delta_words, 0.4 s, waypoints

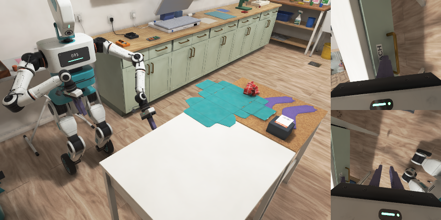R -490 877 1158, 23 97 -3, -78 20 59, 28. L -26 1020 1141, 43 71 -56, -50 71 51, 0. Base. Camera 1099, 2 59 81, 100 -3 0

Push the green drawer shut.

R near 1 tipaway 0 L right 8 near 8 tipaway 0 open 1 B501500500
